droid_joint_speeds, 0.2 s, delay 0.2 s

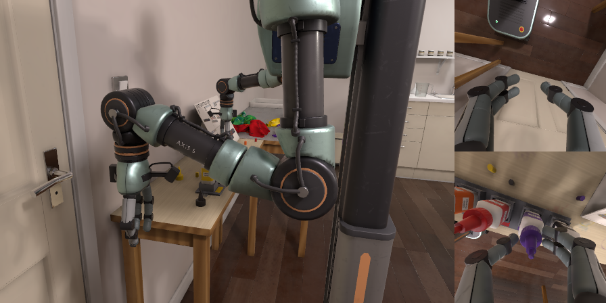R joints 1 56 65 57 -77 47, 380 -638 143, 0 -1 -100, 37 -93 0, 38, tips 0 -28 145, 12 27 146, -12 27 146. L joints -14 6 126 6 -112 -74, 328 253 183, 0 0 -100, -22 98 0, 34, tips 0 26 145, 12 -25 146, -12 -25 146. Torso joints 893. Base. Camera 29 759 513, 23 -93 -28, -97 -24 2

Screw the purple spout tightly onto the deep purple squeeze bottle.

[-0.01, 0.01, 0.00, 0.03, 0.01, -2.08, 0.70, 0.000, 0.000, 0.000, 0.000, 0.000, 0.000, 0.000, 0.000, 0.000, 0.00, 0.00, 0.00, 0.00, 0.00, 0.00, 0.73, 0.000, 0.000, 0.000, 0.000, 0.000, 0.000, 0.000, 0.000, 0.000, 0.000, 0.000, 0.000, 0.00]
